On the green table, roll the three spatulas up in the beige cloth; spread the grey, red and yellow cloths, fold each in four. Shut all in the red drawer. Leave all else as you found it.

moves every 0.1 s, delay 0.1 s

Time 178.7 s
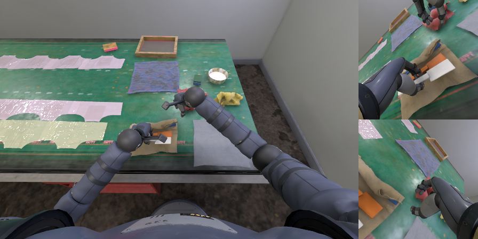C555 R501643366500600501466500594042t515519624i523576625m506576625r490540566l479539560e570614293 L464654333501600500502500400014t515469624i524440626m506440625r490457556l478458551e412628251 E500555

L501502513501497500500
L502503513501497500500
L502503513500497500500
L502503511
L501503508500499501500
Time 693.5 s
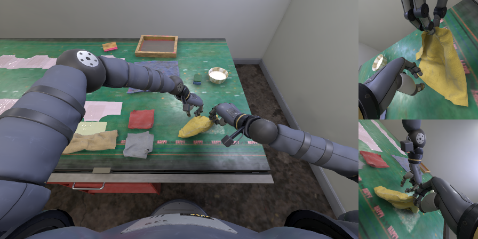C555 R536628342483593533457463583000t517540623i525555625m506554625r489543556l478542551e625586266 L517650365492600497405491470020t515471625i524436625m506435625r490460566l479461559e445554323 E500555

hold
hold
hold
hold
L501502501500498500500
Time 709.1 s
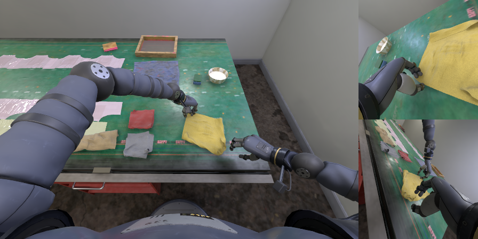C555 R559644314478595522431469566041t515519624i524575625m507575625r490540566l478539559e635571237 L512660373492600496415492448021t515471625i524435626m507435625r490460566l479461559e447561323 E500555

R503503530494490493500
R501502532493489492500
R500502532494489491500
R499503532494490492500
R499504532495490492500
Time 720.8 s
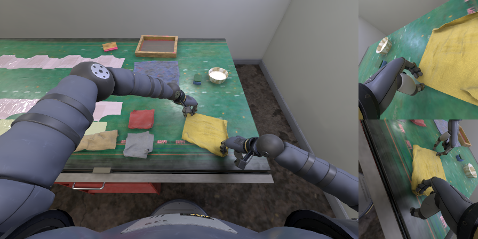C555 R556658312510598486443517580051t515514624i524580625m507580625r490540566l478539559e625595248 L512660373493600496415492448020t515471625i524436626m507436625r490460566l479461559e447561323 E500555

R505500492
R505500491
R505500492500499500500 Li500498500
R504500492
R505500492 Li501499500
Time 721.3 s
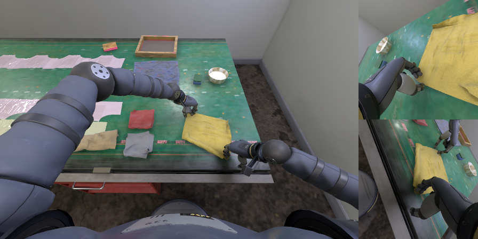C555 R559658308510599486442517580051t515514624i524580625m507580625r490540566l478539559e628590244 L512660373493600496415492448021t515471625i523435625m506435625r490460566l479461559e447561323 E500555

R505500492
R505500492 Lm499500500
R505500492
R505500491 Li500499501
R504500491
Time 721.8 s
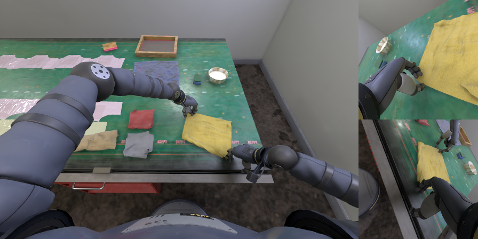C555 R562658303510599486442517580051t515514624i524580625m507580625r490540566l478539559e631584242 L512660373493600496415492448021t515471625i524435625m506436625r490460566l479461559e447561323 E500555

R504500492
R504501494 Lm501500500
R503501495
R502500497
hold
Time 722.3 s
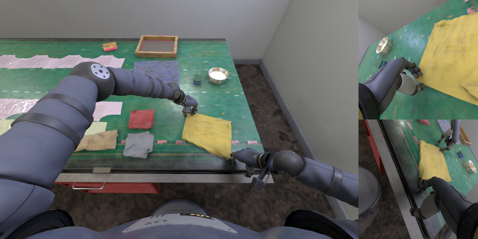C555 R564658299510599486442517580051t515514624i524580625m507580625r490540566l478539559e633579240 L512660373493600496415492448020t515471625i524436626m506436625r490460566l479461559e447561323 E500555

hold
hold
R499493501
R500486501
R500482502
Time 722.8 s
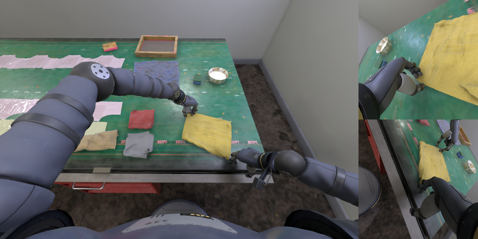C555 R564656299510599486442517580051t515514624i524580625m507580625r490540566l478539559e633578240 L512660373493600496415492448020t515471625i524436626m506436625r490460566l479461559e447561323 E500555

R499481504
R496485507499503501500
R493489512500506501500
R488492518500508500500
R485494522500510500500
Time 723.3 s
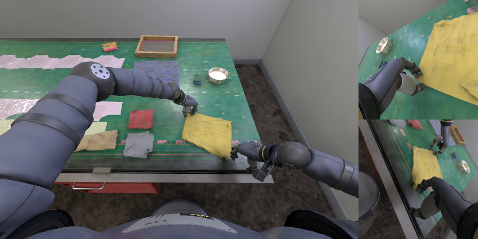C555 R561647304508599485448517584051t515514624i524580625m507580625r490540566l478539559e632580243 L512660373493600496415492448020t515471625i524436626m506436625r490460566l479461559e447561323 E500555

R483496523500512500500
R482497522500513500500
R482499520500512499500
R483501518500511499500
R483503517500511500500
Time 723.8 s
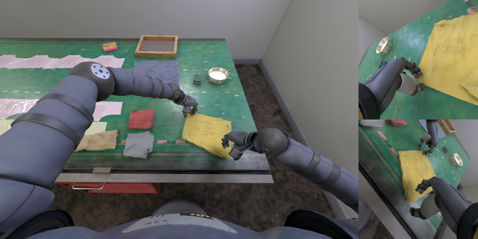C555 R552646315505598483467517593051t515514624i524580625m507580625r490540566l478539559e623598250 L512660373493600496415492448020t515471625i524436626m506436625r490460566l479461559e447561323 E500555

R484504517500511500500 Li501498500
R483506516500511500500
R482507515500511500500
R485506512501509500500 Li500499500
R489505508501507500500
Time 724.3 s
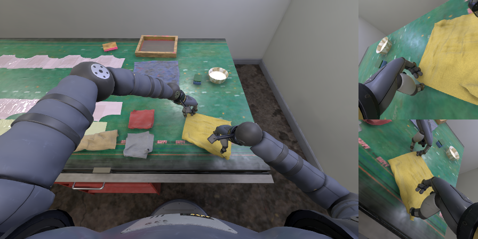C555 R543649323501598482487518598051t515514624i524580625m507580625r490540566l478539559e609612258 L512660373493600496415492448021t515471625i524435625m507436625r490460566l479461559e447561323 E500555

R494503504500504500500
hold
hold
hold
R501503498501502500500 Li500499501
R502506495501505500500 Lm499500501
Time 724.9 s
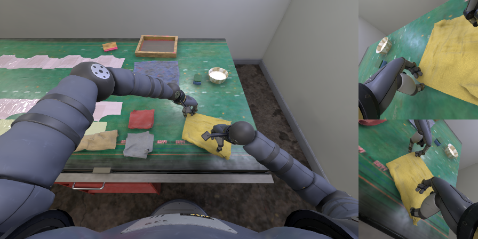C555 R541650325501598483492517598051t515514624i524580625m507580625r490540566l478539559e605615260 L512660373493600496415492448021t515471625i524435625m507436625r490460566l479461559e447561323 E500555

R503509492501507500500
R504511490501508499500
R505512490502509499500
R505511490502509500500 Lm501499500
R504509491501507500500
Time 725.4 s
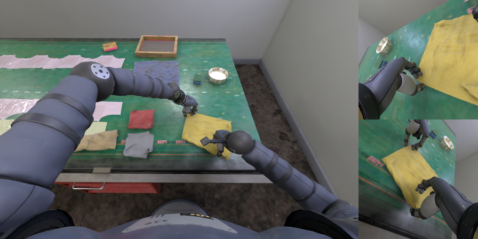C555 R543655321499599485505515599051t515514624i524580625m507580625r490540566l478539559e604617253 L512660373493600496415492448020t515471625i524436625m506436626r490460566l479461559e447561323 E500555

R503507494500506499500
R501504497
hold
Li500499500
hold
R500500500
R499501497
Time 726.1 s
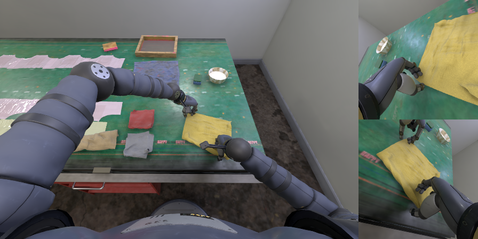C555 R544658318499599486514514598051t515514624i524580625m507580625r490540566l478539559e604618249 L512660373493600496415492448020t515471625i524436625m507436625r490460566l479461559e447561323 E500555

R499501493
R498500489
R497500487501500501500e504498493
R496500488e503498494
R495500489 Lm499499500
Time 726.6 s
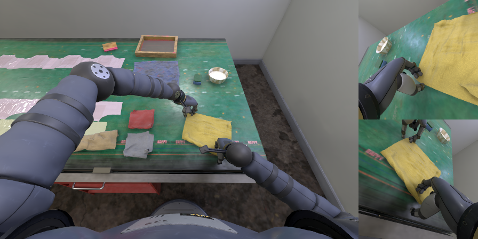C555 R543658313498599487514513598051t515514624i524580625m507580625r490540566l478539559e605617247 L512660373493600496415492448020t515471625i524436625m507436625r490460566l479461559e447561323 E500555

R494500491
R493501494 Li499499501
R493501497500501500500 L500502500
R493500499500502500500
R492500501499503500500 Li500499500m501500500
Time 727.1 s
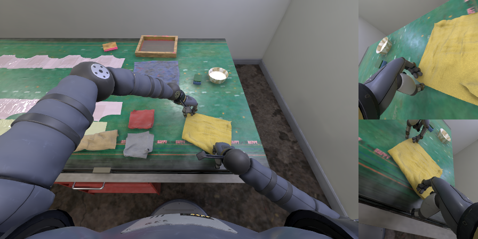C555 R540659309498599487514513598051t515514624i524580625m507580625r490540566l478539559e603619245 L512660373493600496415492448021t515471625i523436626m506435625r490460566l479461559e447561323 E500555

R490500502499505500500
R489500502500507500500
R488500501500507500500 Li501498500
R488501501500507500500
R488501502500506499500 Lm500501500
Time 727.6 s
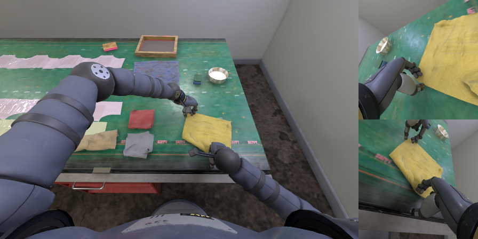C555 R534658309496599487524514596051t515514624i524580625m507580625r490540566l478539559e595624246 L512660373493600496415492448020t515471625i523436625m506435625r490460566l479461559e447561323 E500555

R488500502500504499500
R488499502500502500500
R489500502
R489500503
R489500504 Li500498501
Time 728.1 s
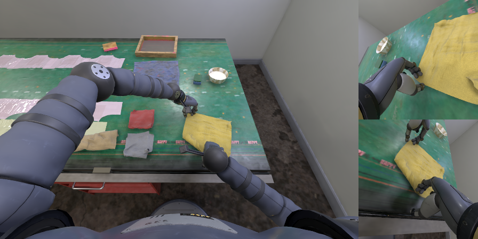C555 R528659310496599487531514594051t515514624i524580625m507580625r490540566l478539559e587628248 L512660373493600496415492448020t515471625i524436625m507436625r490460566l479461559e447561323 E500555

R490500504
R490500504
R490500504 Lm499500501
R490500505e492501508
R490500506e492501509
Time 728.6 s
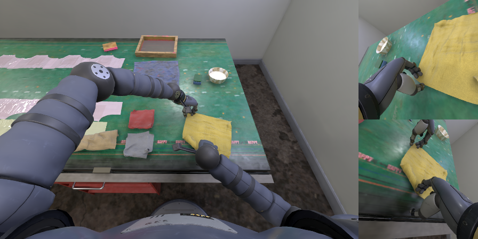C555 R522658313496599487531514594051t515514624i524580625m507580625r490540566l478539559e581629251 L512660373493600496415492448020t515471625i524436625m506436625r490460566l479461559e447561323 E500555

R490500506
R489500505 Lm501499500
R489500505
R490500505
R490500504 Lm500499500
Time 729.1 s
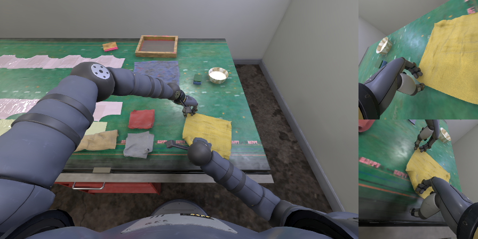C555 R516658315496599487531514594051t515514624i524580625m507580625r490540566l478539559e576630255 L512660373493600496415492448020t515471625i524436625m506436625r490460566l479461559e447561323 E500555

R489500504
R489500504
R489501504
R489500504
R489500504
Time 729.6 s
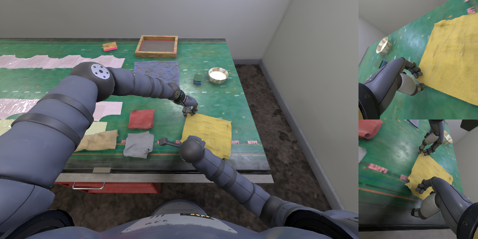C555 R509659318496599487531514594051t515514624i524580625m507580625r490540566l478539559e569631259 L512660373493600496415492448020t515471625i524436625m506436625r490460566l479461559e447561323 E500555

R488500504
R489500504
R489500503
R490500503
R490500502
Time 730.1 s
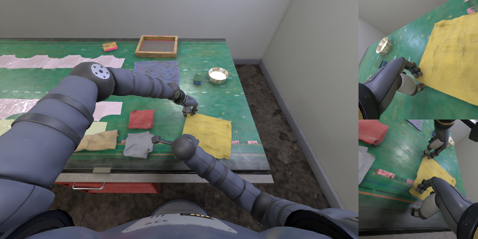C555 R504659319496599487531514594051t515514624i524580625m507580625r490540566l478539559e564631261 L512660373493600496415492448020t515471625i524436625m506436625r490460566l479461559e447561323 E500555

R491500501
R492501499
R492500498e496500502
R493500495e497500501
R494500493 L500501500
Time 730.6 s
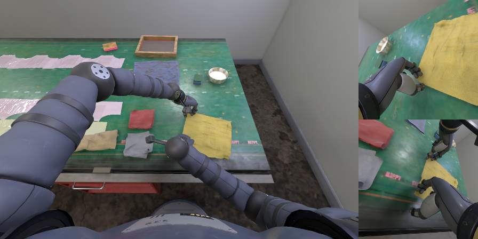C555 R499659319496599487531514594051t515514624i524580625m507580625r490540566l478539559e560631262 L512660373493600496415492448020t515471625i524436625m506436625r490460566l479461559e447561323 E500555

R494500490
R494500488 L500502500
R495500490
R496500493
R498500496 L500501500
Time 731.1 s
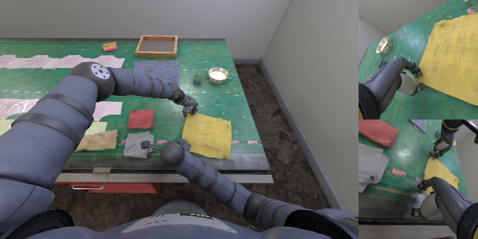C555 R495658314496599487531513594051t515514624i524580625m507580625r490540566l478539559e558632259 L512660373493600496415492448021t515471625i524436625m506435625r490460566l479461559e447561323 E500555

hold
L500502500
hold
R501499501t500504500i500496500m500496500 L500500500t500503499i501495500m500497500
R502491501500501500500t500505500i500495500m500495500 L500494500499500500500t500509499i501487500m500490500
R503482500501501500500t500505500i500495500m500495500 L500486500t500509500i500486500m500491500
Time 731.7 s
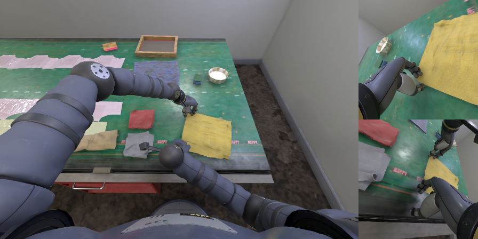C555 R495658313496599487531514594047t515516624i524578625m507578625r490540566l478539559e558632259 L512659373492600496415491448024t515472624i524433625m506434625r490460566l479461559e447561323 E500555

R506479500502500499500i500499500m500498500 L500481500500499500500i499494500
R511481500502500499500t500509499i500496500m500496499r500500498l501500499 L500482499i499501500
R519486501502500500500t500502500i500499500m500498500r500500501l501500500 L500485498499498499500
R527489502502499500500t500499500m499500500r500500501e524498501 L499488497499498499500i500502500
R534491503502499500500m500501500r500500501e532497499 L498490496500498499500
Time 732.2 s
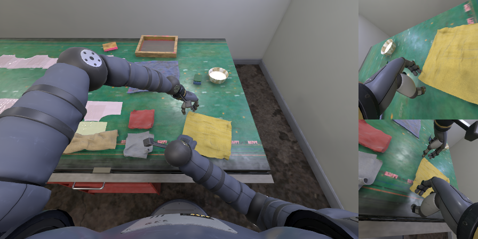C555 R504648314496600491531510595036t515522624i524573625m506573625r490540566l479539559e563631260 L512650372494600495416492446040t515480625i523425626m506426625r490460566l479461559e446551323 E500555

R538493505502499500500m500501500e535495495 L498492494500497499500
R540495505502499501500e538494492 L498493492500496499500
R541496506502499501500 L498494492500496499500
R539497506502499500500 L498496495500497499500
R534498507502498500500 L498498498500498499500
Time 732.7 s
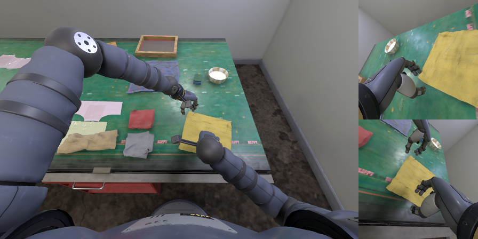C555 R524645317495600495529507595038t515520624i524574625m506574625r490540566l479539559e580629257 L511647369496600495420494441040t515480625i524426626m506426625r490460566l479461559e447543323 E500555

R520500505502499500500
hold
L499499500
hold
hold
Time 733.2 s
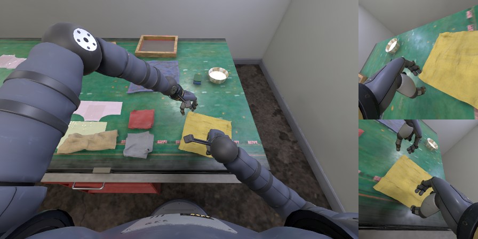C555 R531645318495600497528505596038t515520624i524574625m506574625r490540566l479539559e589626254 L510646368497600494420494440040t515480625i524426626m506426625r490460566l479461559e448541322 E500555

hold
L501500499500500499500
L505500497500500497500
L511498495500500494500
L518496493500499490500
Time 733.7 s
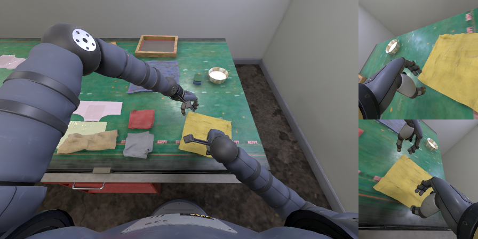C555 R531645318495600497528505596038t515520624i524574625m506574625r490540566l479539559e589626254 L512646367500600494420497440040t515480625i524426626m506426625r490460566l479461559e447541322 E500555

L524494491501497486500
L527491491502495483500e493508501
L527487494503493482500e487512501
L522486498504489484500e485515501
L514487501504485486500e487516501
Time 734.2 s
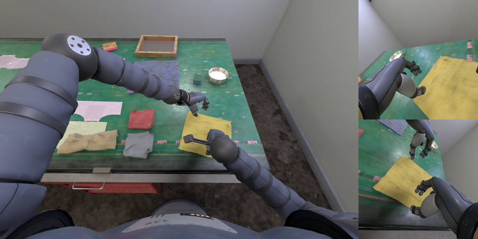C555 R531645318495600497528505596038t515520624i524574625m506574625r490540566l479539559e588626254 L527641364529596500429521433040t515480625i524426626m506426625r490460566l479461559e443546323 E500555

L505490503503482490500e485516500
L498493503502481495500e483516499
L489500501500480500500e486518499
L481506497497481505500e485516498
L477509491494483508500e487513498
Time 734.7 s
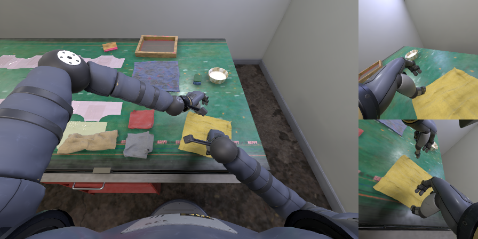C555 R531645318495600497528505596038t515520624i524574625m506574625r490540566l479539559e589626254 L525638365534593515461528412040t515480625i524426626m506426625r490460566l479461559e433556323 E500555

R500499500 L476510486492486510500e489510498
L477512482490490512500e488512497
L480510482490493511500e490511497
L484509483491496509500e493507498
L489506486493498507500e496504499
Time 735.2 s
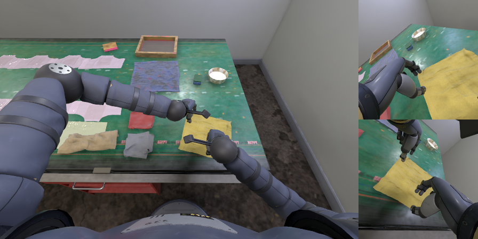C555 R531645318495600497528504596038t515520624i524574625m506574625r490540566l479539559e589626254 L513644357514599505474508404040t515480625i524426626m506426625r490460566l479461559e428561321 E500555

L493503492496499504500
hold
hold
hold
hold
R507500502
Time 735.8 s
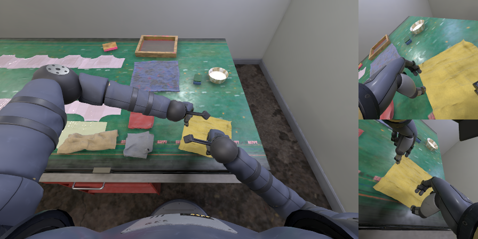C555 R531645318495600497528505596038t515520624i524574625m506574625r490540566l479539559e589626254 L510645353509600500475502403040t515480625i524426626m506426625r490460566l479461559e427562321 E500555

R516500504501499501500
R522500506501498501500
R526500509501498500500 L501500500501500501500
R527499512502499501500e525485496 L501501500
R525500513502499501500
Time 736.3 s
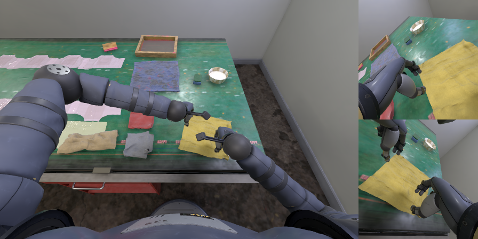C555 R541645322494600498526503597038t515520624i524574625m506574625r490540566l479539559e597622251 L510645354509600501475503403040t515480625i524426626m506426625r490460566l479461559e427562321 E500555

R523500514502499501500 L499501500
R521500515 L499502500
R518501516502500500500 L500503500
R516502518502500500500 L500503500
R515505520502500501500 L500504500
